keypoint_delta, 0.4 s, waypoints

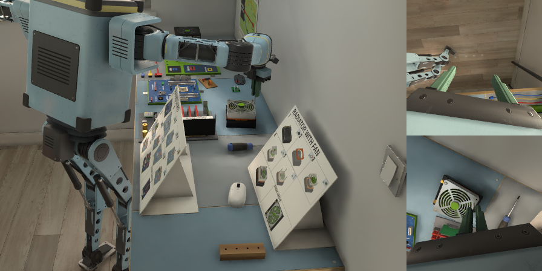R 237 869 1748, 0 100 -1, 66 -1 -75, 8. L -624 758 2077, -1 100 1, 20 -1 98, 82. Base. Camera 1021, 1 53 85, 100 -2 0

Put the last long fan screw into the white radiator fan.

R500527491503500493497500510 L500500500 B500500500
